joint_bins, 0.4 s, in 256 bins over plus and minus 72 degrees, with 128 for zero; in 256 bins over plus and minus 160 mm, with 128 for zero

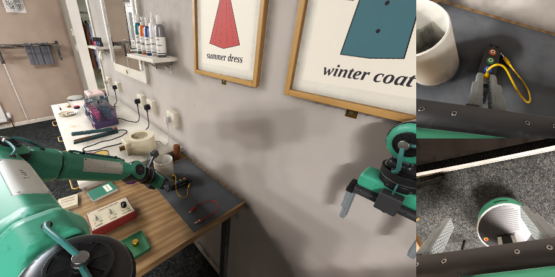R joints 111 3 -102 80 -68 84 -106, 570 98 267, 0 0 -100, 0 -100 0, 110. L joints 75 106 -110 93 125 -8 -37, 431 759 43, 75 11 -65, 13 -99 -1, 8. Torso joints 533. Camera 110 76 632, 55 70 -45, 79 -62 0

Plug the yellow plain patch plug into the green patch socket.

128 128 128 128 128 128 128 255 127 129 130 129 127 128 129 45 128
